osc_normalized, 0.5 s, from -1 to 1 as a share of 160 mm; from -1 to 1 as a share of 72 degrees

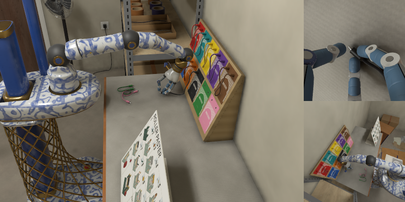R 572 102 22, -46 6 -88, 88 -11 -47, 17, tips 0 -23 147, 11 7 149, -11 7 149. Base. Camera 326 -1332 963, 10 81 -57, 99 -13 -1

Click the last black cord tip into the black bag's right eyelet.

[0.000, 0.001, 0.050, 0.000, 0.000, 0.000, 0.99, 0.000, 0.000, 0.000, -0.005, -0.006, -0.004, 0.027, -0.026, -0.002, 0.000, 0.000, 0.000]
